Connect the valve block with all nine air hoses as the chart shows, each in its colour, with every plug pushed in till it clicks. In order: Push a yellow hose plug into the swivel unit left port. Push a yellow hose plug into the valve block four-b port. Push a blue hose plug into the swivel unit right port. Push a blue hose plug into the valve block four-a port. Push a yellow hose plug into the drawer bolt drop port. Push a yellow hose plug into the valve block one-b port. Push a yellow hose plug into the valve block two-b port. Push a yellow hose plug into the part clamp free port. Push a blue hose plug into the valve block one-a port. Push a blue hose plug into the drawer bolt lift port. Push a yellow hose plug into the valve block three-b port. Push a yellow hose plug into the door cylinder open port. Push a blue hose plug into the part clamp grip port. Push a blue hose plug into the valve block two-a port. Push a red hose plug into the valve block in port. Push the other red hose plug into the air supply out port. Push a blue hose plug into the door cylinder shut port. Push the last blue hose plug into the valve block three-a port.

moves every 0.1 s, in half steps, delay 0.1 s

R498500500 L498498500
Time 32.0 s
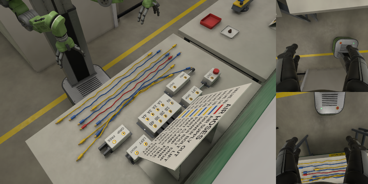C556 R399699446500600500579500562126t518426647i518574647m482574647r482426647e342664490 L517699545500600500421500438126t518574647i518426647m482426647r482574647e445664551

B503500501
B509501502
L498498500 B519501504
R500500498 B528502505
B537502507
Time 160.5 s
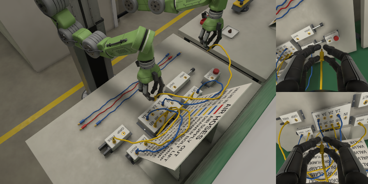C556 R515668362516595472586500552004t518490647i518510647m482511647r482487647e450647418 L587667435507598481594500533003t518510647i518490647m482488647r482512647e525638486

R528580509488532493500r500524488 L431580469476478491500
R518590495490528496500 L435590481480482491500r500475488
R513598485492524496500r500525488 L440598493484484491500m500523488r500475487
R509592482494516498500 L448592504490488494500m500524488
R505578484496510498500m500476487r500525487 L459578510494492498500r500474487
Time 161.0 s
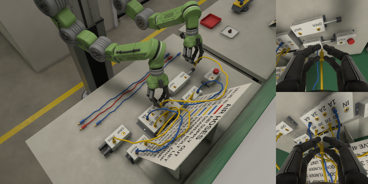C556 R523688363511591459596500527004t518490647i518510647m482511647r482487647e453660424 L571688428521592465587499550003t518510647i518490647m482488647r482512647e506668493

R501556488498506498500m500475487r500526487 L473556511496496498500
R498538492 L483538511m500525488
R498520494r500527486 L490522508m500525487r500473486
R498512496 L494510504
L496504502m500526487
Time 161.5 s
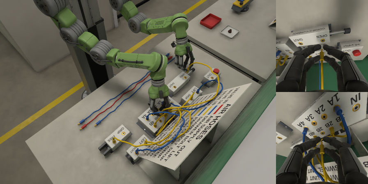C556 R524702360509590458598500522004t518490647i518510647m482511647r482488647e453665424 L565702430524590463584499553003t518510647i518490647m482488647r482512647e497677500

hold
Rm500474486r500528485 Le510532490
Lm500526486r500472485e510530490
Rr500529485 Lm500527486e510530490
Rr500529484 Le510530490
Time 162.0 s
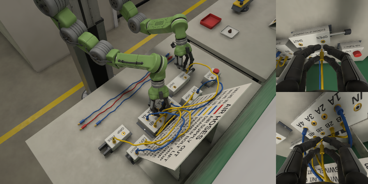C556 R524703360510590457598500522004t518490647i518510647m482511647r482488647e453665424 L565703430524590464585499553003t518510647i518490647m482488647r482512647e497678500

Rm500473486 Lr500471485e510532490
Rr500530484 Lr500471485e510532490
Lm500528485r500471484e510532490
Rr500530483 Le510532490
Rm500473485 Lr500470484e510532490
Rm500472485r500531483 Lm500529485e510532490
Lr500470484
Lm500529484r500470483
R498502502r500532482 L498504502
R500524504500502496500 L500524504500500498500m500530484r500469483
R504548506500502494500m500471484 L502544506
R502550504500500496500 L502544506502500498500m500530483r500469482
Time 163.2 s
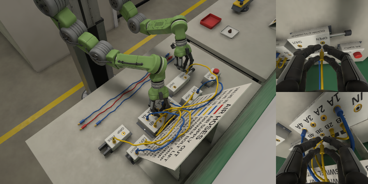C556 R524706360511590458598498521004t518490647i518510647m482511647r482488647e452666424 L565706431524590464585499553003t518510647i518490647m482488647r482512647e497678500

R500532502r500533481 L500530502
R498520502 L498518500m500531483
R496516502 L496514500r500468482
R496512502 L498510502
R498510500m500470484r500534481 L498510502m500532482r500468481
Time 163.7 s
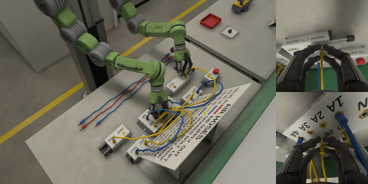C556 R525713361512590458598497521004t518490647i518510647m482511647r482488647e451669425 L565713431525590465585498553003t518510647i518490647m482488647r482512647e495681502

R498508500m500470483r500534480
hold
Rr500534480 Lr500467481
hold
R498504502504500502500m500469483r500535480 Lm500533482
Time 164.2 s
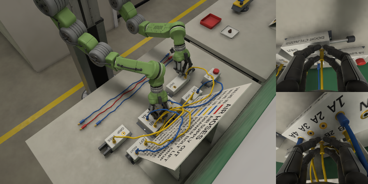C556 R525714360512590457598497521004t518490647i518510647m482512647r482488647e451669425 L565714431525590464585498553003t518510647i518490647m482488647r482511647e495681502

R498504500516500505500r500535479 L500502500512498509500m500533481
R498502498528500507500m500469482 L500500498525498515500
R500500496536498510500 L500498496531500519500m500534481
R500502496536498510500m500468482 L500500496529500519500r500466480
R498510500524498507500 L498508500519500513500m500534480
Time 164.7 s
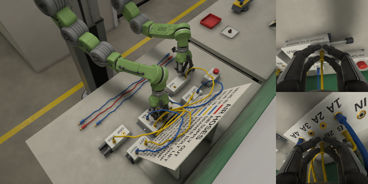C556 R525714360509596475598497522004t518490647i518510647m482512647r482488647e454663419 L565714431516596479584498553003t518510647i518490647m482488647r482511647e500676496

R496518506 L496520504
R496528508 L494530506m500534480
R496536506 L496534506m500534480
R498534504m500467481 L498528502m500534480
R498526504 L498524502r500465480
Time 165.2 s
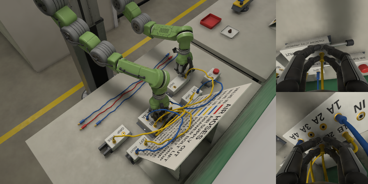C556 R525716360508598480598496522003t518491646i518510647m482512647r482489647e457660416 L565716431513598483585497553003t518510647i518490647m482489646r482511646e503674493

R498516504 L498516500
R498506502t501496501i500504500m500470482r500532481 L500508500t500503500i500498500m500532482r500467481
R498504502504500502500t501488501i500510500m500476484r500526483 L500506500t500508500i500492500m500526484r500473483
Rt501486500m500478484r500524483 Lt500509500i500491500m500523485r500476484
R498504504t500487500m500479485r500522484 Lm500522485r500478484
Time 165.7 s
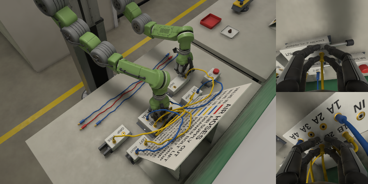C556 R525716360507598482598497522013t519486646i518515647m482512646r482488646e457659415 L565716431513598484584498553012t518514647i518486647m482488646r482511646e504674492

R498502504t500489501i500503500m500480487r500521486 Lm500520487r500479486
Rt500491502m500482489r500520488 Lm500519489r500480488
Ri500503501m500483490r500519489 Li500497500m500518490r500481489
Rt500498501i500497499m500492497r500508497 Lt500501500i500497501m500517492r500482491
Rt500505499i500489496m500491497r500509497 Li500497501m500515493r500484492
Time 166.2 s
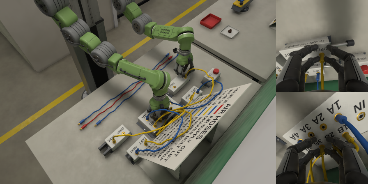C556 R525716360507598483598497522022t519480645i518518646m482512644r482488644e457659415 L565716431512598485585498553020t518518647i518482646m482488643r482512643e504674492

Rt500511497i500481492m500485494r500515494 Li500497501m500514494r500485493
Rt500512496i500482492m500483493r500517493 Lt500501500m500513495r500486494
Rt500497503i500510504m500507503r500492503 Lt500501499m500511495r500487494
Rt500492504i500517507m500509503r500491503 Li500496501m500510496r500488495
Rm500510503r500490503 Lm500509497r500490496
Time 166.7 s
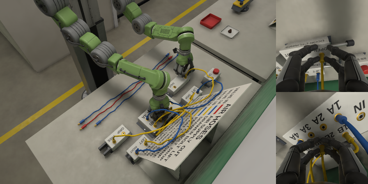C556 R525716361507598482598497522005t519486644i518507642m482514645r482486645e457659415 L565716431512598485585498553022t518520646i518481646m482488643r482512643e504674492

Rm500509502r500494501 Lm500508498r500491497
Rt500495502m500508501r500499500 Lt500500501m500506499r500492498
Rt500494502m500507501r500502500 Li500498501m500505499r500494498
Lm500504499r500495499
Rt500493502i500502500 L498504500t500499500m500502500r500496499
Rm500505500 Li500499501m500501500r500497500
Rt500493502 Lm500500501r500498500
Ri500500501 Li500500501m500499501r500499501
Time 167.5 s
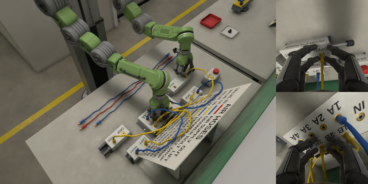C556 R525716361507598483598497522023t518482646i518520646m482521647r482481647e457659415 L565716431512598485584498553024t518519647i518479647m482487645r482513645e504674492

Ri500499500m500504500 Lm500498501r500500501
Rt500494502i500499500m500503500 Lm500497501r500501501
Lm500496501r500502500
R498494502t500494503 L500496502m500495501r500502500
R498482504m500503501 L498488502r500503500
R493466512t500496502m500502501 L498474506r500503500
R489456522t500503499r500500499 L493464512500500500500i500501499
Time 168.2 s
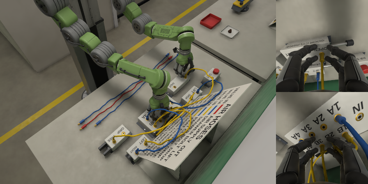C556 R525714361507598483598497522029t518475649i518520647m482522647r482481647e457659415 L565715431512598485585498553024t518519647i518479648m482481647r482517646e504673492

R483456527504490506500t500505498 L493462518508506500500r500502501
R479462527509480516500t500505498m500500499r500499499 L491468518516512503500
R479470523513472523500m500499500 L495472516522518503500
R479478519513470525500m500498499 L497478518524520501500
R477482519511470527500m500498500 L497482520526520501500
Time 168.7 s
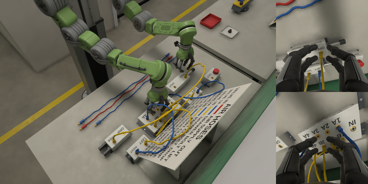C556 R520706367498599489593506536024t518480647i518520647m482522647r482481646e457656416 L564707435510599495589494545022t518519647i518480647m482481647r482519647e505668491

R475480519511470527500t500501500i500499500r500500501 L495482524526518501500t500499500i500501500m500501500r500499500
R471482521509470526500t500503499i500496499m500496499r500502500 L493480526524518501500
R469482521509470526500t500501500i500499500m500499500r500499501 L493482530524518499500
R465484520507472528500t500503499i500496499m500496499r500504499 L494484532526520499500i500501500m500501500
R463486516507472528500t500500501i500501500m500499500r500501500 L496486534526520499500
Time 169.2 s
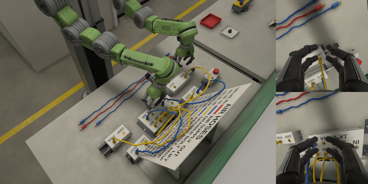C556 R513701372478597494577521560020t518482646i518518646m482519646r482481647e461646416 L563703442511598515595486527021t518518647i518481647m482481647r482519647e505660488

R459490514507470528500 L496490534526518499500
R455490512507470526500t500499500e504480508 L496492538526518497500e498488496
R449490510505470526500 L496490540524518497500
R444494507505470526500 L498492542524518497500
R440494503505470526500e487510513 L498494544526518497500
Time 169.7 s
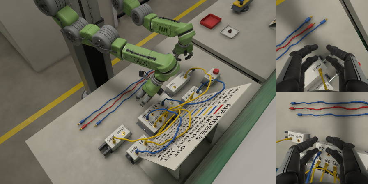C556 R502699375457590491552533579020t518482646i518518646m482518646r482482646e461639419 L563700452516593533598480507020t518518647i518482647m482482647r482519647e503655488

R436496499505470526500 L498496546526518497500
R432500493505470526500 L500496546524518499500
R427502487505468526500e469522515 L502500546526518499500
R423502482505468526500e463536514 L502502546526518497500
R419504480507470526500 L502504546526518497500
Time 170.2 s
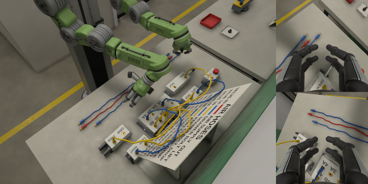C556 R485698373443580480520537591020t518482646i518518646m482518646r482482646e455641423 L564700464524583550597480486020t518518647i518482647m482482647r482519647e499654491

R419506476507470526500e457534512 L502502546524518497500
R419510474507470526500e455548514 L504506546524518497500e485508515
R421510474507470526500 L504508542524518497500e485514515
R423510472509470526500 L504508542526518497500
R427514473509470526500 L504512540526518497500
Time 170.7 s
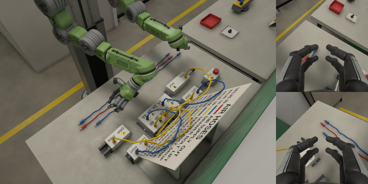C556 R465700366434568469487531594020t518482646i518518646m482518646r482482646e443651427 L566701476535571561593482467020t518518647i518482647m482482647r482519647e495656496

R431514473507470528500 L504512536526518497500
R435516475505470528500 L504516532524520497500
R441518477505470526500 L503516530524520497500
R449520480505470526500 L503518526524518495500
R455522484503470528500 L501518522524518495500
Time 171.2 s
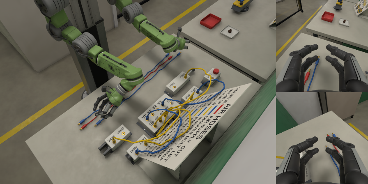C556 R448703359430554454457518588020t518482646i518518646m482518646r482482646e431659432 L568704484548555568585490449020t518518647i518482647m482482647r482519647e490661501

R463524486501470528500 L501522518524520495500
R471526489501470528500 L501522514522520495500
R480524493501474524500 L500522510520518495500
R488520497499478520500 L498518504516514495500
R494514500499484514500 L498514502512510495500
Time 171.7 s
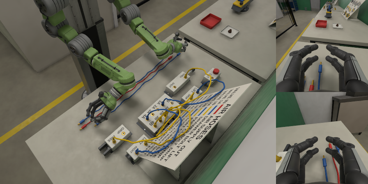C556 R441709355432539438434504575020t518482646i518518646m482518646r482482646e423666437 L569709488561539569575498434020t518518647i518482647m482482647r482519647e486666505

R496512502500488508500 L498508502508508496500
R498506502500494504500 L498504502
R498502502498496502500 L498502502
hold
hold
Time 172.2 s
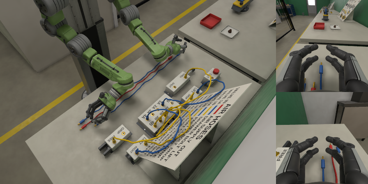C556 R441711355435535433428500570020t518482646i518518646m482518646r482482646e421668440 L569711488565534568572500431020t518518647i518482647m482482647r482519647e485668505

R511518515 L492518494500502500500
R521538525 L485538487
R521552525500498500500 L485554487
R511554515 L492556494
R504548508 L496550498500500500500
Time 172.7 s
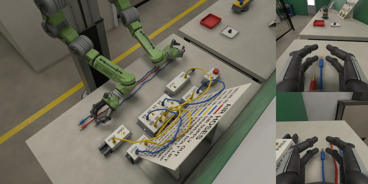C556 R444719359435534432428500569020t518482646i518518646m482518646r482482646e423670439 L567719486565534568572500431020t518518647i518482647m482482647r482519647e485670504

R500534504 L496536500
R500520502 L496520500
R498512502 L498510502
R498506502 L498506502
R498504502 L500506502
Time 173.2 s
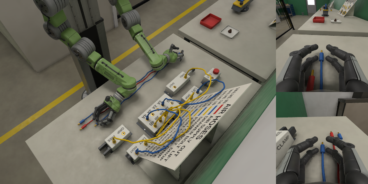C556 R445726359435534432428500569020t518482646i518518646m482518646r482482646e425673439 L566726486565534568572500431020t518518647i518482647m482482647r482519647e487673502

R500502500
hold
hold
Rt500502500i500498500m500498500r500502500 Lt500497500i500503500m500503500r500496500
Rt500504500i500496500m500496500r500504500 Lt500495500i500505500m500505500r500494500
Lt500495500
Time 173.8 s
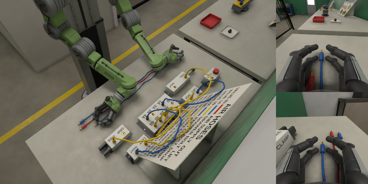C556 R445726359435534432428500569019t518483646i518518646m482518646r482483646e426673438 L567727485565534568572500430018t518517647i518483647m482482647r482517647e487673501

Rt500504500i500496500m500495500r500505500 Lt500495500i500505500m500506500r500494500
Rt500504500i500496500m500495500r500505500 Lt500495500i500505500m500506499r500493499
Rt500504500i500496500m500494499r500505500 Lt500495500i500505500m500507499r500493499
Rt500504500i500496500m500494499r500505500 L498502502t500495500i500505500m500502499r500498499
Rt500504500i500496500m500498499r500500499 Lt500495500i500505500
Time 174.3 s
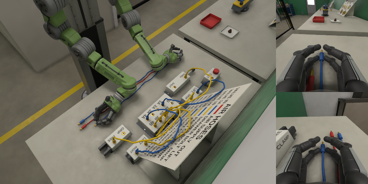C556 R445726359435534432428500569007t518489646i518512646m482516647r482488647e426673438 L567727485565534568572500430002t518509647i518490647m482486648r482513648e487673501

Rt500504500i500496500r500500499 Lt500496500i500505500
Rt500504500i500496500 Lt500493496i500511495m500515494r500485494
Rt500504500i500496500 Lt500483489i500526483m500530484r500469483
Rt500502499i500496498m500494498r500504498 Lt500488493i500519489m500523490r500476489
Rt500506497i500490495m500487496r500511496 Lt500493496i500512493m500517493r500482492
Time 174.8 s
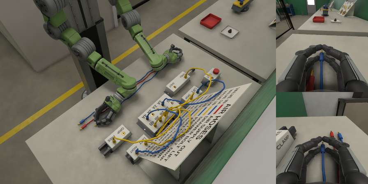C556 R445726359435534432428500569000t518494647i518508647m482516647r482488646e426673438 L567727485566534568572500430000t518505645i518495646m482487647r482511647e487673501

Rt500503497i500493496m500489496r500509497 Lt500496498i500507496m500514495r500486495
Rt500499499i500499499m500492498r500504499 Lt500502500i500500499m500508498r500493498
Rt500496501i500503501m500494500r500501501 Lt500506501i500494502m500504500r500498500
Rr500501501 Lm500503500
Ri500503501m500493500 Li500495501m500504499
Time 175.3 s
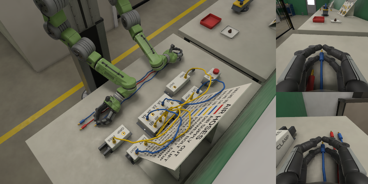C556 R445726359435534432428500569000t518492646i518508646m482515647r482488647e426673438 L566727485566534568572500430001t518509646i518492646m482487647r482512648e487673501

Rt500499500m500492498 Li500498500m500505498r500496498
R498500500m500491498r500503499 L500500500m500506498
R504488496m500491497 L504486494t500499500r500495498
R512470493502502498500m500490497r500504498 L509468482498498502500i500501500m500507498
R523440485508510492500r500506498 L517440469492490506500m500508498r500494498
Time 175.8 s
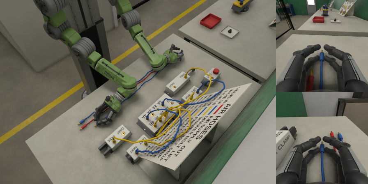C556 R446725359435535432428500569004t518490646i518510647m482513648r482487648e426672438 L567725484565534568572500431006t518511647i518489647m482487647r482513647e487673501

R529420479515518485500m500491497 L526420461483480513500t500499500
R531412475517522481500m500491496r500508497 L530412457477472517500i500501500m500509497r500493497
R531416473519522479500 L532416459477470517500r500492497
R529420471517524477500m500490496r500509497 L532420461477472515500r500491497
R525420469517524477500r500510496 L534420466475472515500m500510496
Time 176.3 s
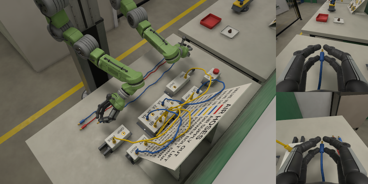C556 R453706353432553448439500579004t518490646i518510647m482512647r482486648e433662431 L574706474546552572584500446004t518510647i518490647m482487648r482513647e496662491

R523422471515524477500m500490496r500511496 L534422468473472513500r500490496e566438455
R523424471515524477500e535446444 L534424468473472513500e568442459
R523426473513524475500m500489495r500512496e533448441 L532426467473472511500m500511496r500489496e568438463
R523430471513524475500r500513495e529440441 L532428467472472509500m500511495e566432467
R523430471511524473500e527436443 L532430467472472507500m500512495r500488495e563426473
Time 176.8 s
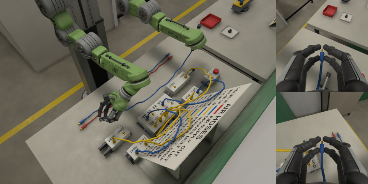C556 R460688346437572470458500591004t518490646i518510647m482512647r482486648e441648418 L582688465522571567595500468004t518510647i518490647m482488648r482513647e512646480

R521436473511524473500r500514495e521440443 L529436469472472507500e561426477
R519438475509524472500m500488495 L527438471472472505500m500512495r500487495
R519442475507524472500r500515494 L525440471470472503500m500513495
R521444477505524472500m500487494 L523444471470472501500m500513494r500486494
R521448479505524472500r500515494 L521446471470472501500
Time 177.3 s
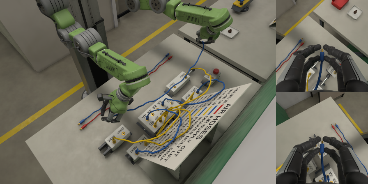C556 R467673339451587489478500598004t518490646i518510647m482512647r482487647e446631405 L589673456504587550600500493004t518510647i518490647m482488647r482513647e527627475

R519452481505522472500m500486494 L517450469470472499500m500514494r500485494
R519454481503522472500r500516493 L512454467470472497500r500485494
R517460483501524470500m500485493 L500460458472472497500m500515494r500484494
R517464485499524470500r500517493 L488464449472472495500
R517470485499524472500m500484493 L477470439472472493500
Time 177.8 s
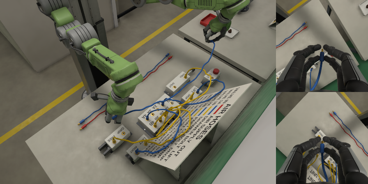C556 R473662334473596500499499600004t518490646i518510647m482512647r482488647e445619396 L592662445495596527598500518004t518510647i518490647m482488647r482512647e534615475

R517474487497524472500r500517493 L465476430472472491500m500516493r500483493
R514482491497524472500m500483493 L454482422472472491500
R512488495495524472500r500518492e492512492 L444488417472472491500m500517493e469532483
R512496497495522474500m500482492 L436496417474472491500m500517492r500482492
R510502500495522474500e492522498 L432502417476474489500m500518492e457540478
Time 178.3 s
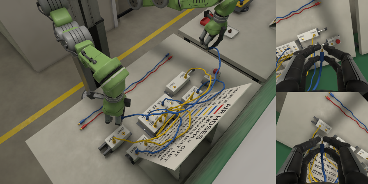C556 R478657330497600501520500598004t518490646i518510647m482513647r482488647e441619392 L582657425499600503591499542004t518510647i518490647m482488647r482512647e529619472

R508508502495520476500r500519492e488512501 L428508417480476489500e451538478
R506512502493520478500m500481492e488502507 L426512416480476489500m500519492r500481492e451536476
R504520506493518480500r500519491 L422520420482478489500
R502522508491518482500m500480491r500520491e488528509 L424522422482480489500m500519491e451552474
R500528508491516484500 L421528426484480489500m500520491r500480491
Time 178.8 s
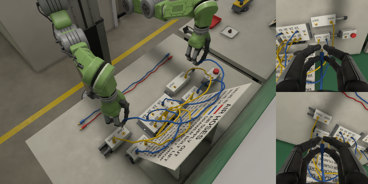C556 R481661330515599495536499593004t518490646i518510647m482512647r482488647e435624396 L564661402510599488580499560004t518510647i518490647m482488647r482512647e516629467

R500532510493516484500m500479491 L421532430486480489500
R497540514493516484500 L419540434486482489500
R495544516493516486500r500521490 L419544436486482489500r500479490
R493552518493514488500m500478490 L421552442488482489500m500521490
R491558520493512488500 L422556448490484490500r500478490
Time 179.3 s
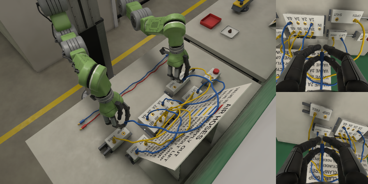C556 R481670332527595485549500587004t518490646i518510647m482512647r482488647e430640403 L544670384522595479568500573004t518510647i518490647m482488647r482512647e502643461

R487566521493512488500r500522490 L424566454490486490500
R485572523494512490500m500477489 L426572460490486490500m500522490r500478489
R481580525494512492500r500522489 L429582473490486490500
R481586527494510492500 L437586485492488492500m500523489r500477489
R481580527496508494500m500476489r500523489 L450580498494492494500
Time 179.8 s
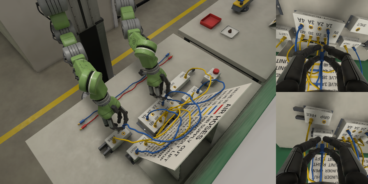C556 R477689337533591476558500581004t518490646i518510647m482512647r482488647e423658414 L525689373534591477558499581004t518510647i518490647m482488647r482512647e489656459

R483564523498504496500 L466564504496494496500
R489544518498502498500m500476488r500523488 L480544507r500476488
R493530512m500475488r500524488 L488528507m500524489
R496516508 L496516508m500524488
L498508506
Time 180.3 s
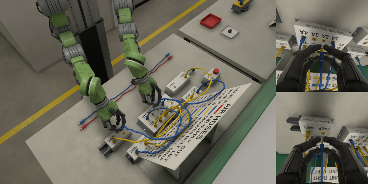C556 R474702341535590474561499580004t518490646i518510647m482512647r482488647e418668423 L518702374537590476555499583004t518510647i518490647m482488647r482512647e483665462

R498502504m500475487 Lm500525488r500475488
Rm500474487r500525487 Lr500475487
hold
Lm500526487
Rm500473486r500526487 Lr500474487
hold
R502496504r500526486 L502498504r500474486
Lm500527487r500473486
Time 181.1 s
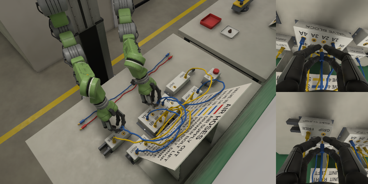C556 R474703341535590474561499579004t518490646i518510647m482512647r482488647e418669423 L518703374537590476555500583004t518510647i518490647m482488647r482512647e483666463

R502496504m500472485r500527486 L502498504m500527486
R502498504
Lr500473485
Rr500527485 Lm500528486r500472485
Rr500528485
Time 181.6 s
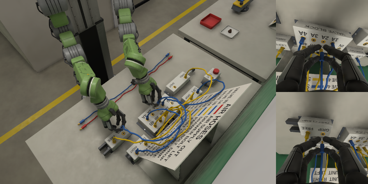C556 R474703341535590474561499579004t518490646i518510647m482512647r482488647e418669423 L518703374537590476555500583004t518510647i518490647m482488647r482512647e483666463

Rm500471484 L500498504m500528485
hold
R500504504498500500500e498496506 L502506504498500500500m500529485r500471484e500494506
R504528508494500498500m500470484 L506532508494500498500e497510518
R506546510490500498500m500470483r500529484e495512514 L507552512494500496500e497526524
R504544508e493522520 L503550512m500529484e499522514
R502524504 L502526504m500530484r500470483
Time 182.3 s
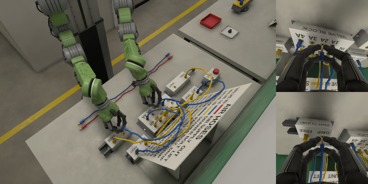C556 R475709342536589471561501580004t518490646i518510647m482512647r482488647e417670426 L519709375538589474555500583004t518510647i518490647m482488647r482512647e483668466

R500518502 L500518502498500500500
R500514502m500469483r500530484 L500516502
R500510502r500530483 L500512502
R500506504m500469482 L500508504m500531483r500469483
R500506504
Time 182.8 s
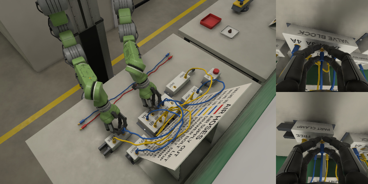C556 R475714342536588470561502579004t518490646i518510647m482512647r482488647e416672428 L520714375539588473555501583004t518510647i518490647m482488647r482512647e483669467

Rr500531483 Lr500469482
hold
Rm500468482r500531482
R500502504502500502500 L500502502502500502500m500532482r500468482
R500500504508500510500m500468481r500532482 L500502504508500510500
